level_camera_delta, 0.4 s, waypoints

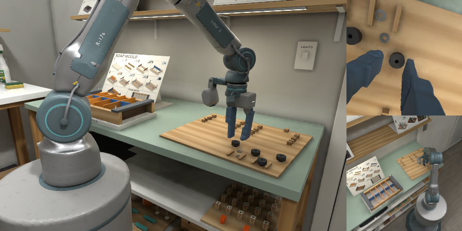R 204 310 772, 1 100 1, -74 0 67, 34. Base. Camera 359, 0 30 95, 100 -1 0

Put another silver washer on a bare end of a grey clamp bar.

R499527501500500500500 B500500500
